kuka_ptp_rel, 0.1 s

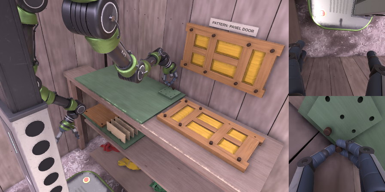R joints -19 37 52 -43 -59 -107, 748 -65 918, 22 1 -97, -77 62 -17, 3, tips 0 -10 144, 12 7 145, -12 12 146. L joints 0 -20 68 0 -98 0, 110 221 619, -17 0 -98, -98 0 17, 126, tips 0 75 145, 12 -74 147, -12 -74 147. Torso joints 706. Base. Camera -257 -734 1574, 63 56 -54, 68 -73 5

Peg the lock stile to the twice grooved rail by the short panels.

R: PTP_REL {A1 -0.08, A2 -2.44, A3 5.19, A4 1.19, A5 -2.72, A6 -2.44}
R: GRIP(0.0)
R: SET_thumb({thumb_x 0.0, thumb_y -1.3, thumb_z 0.4})
R: SET_index({index_x 0.0, index_y 1.6, index_z 0.7})
R: SET_middle({middle_x 0.0, middle_y 1.0, middle_z 0.0})
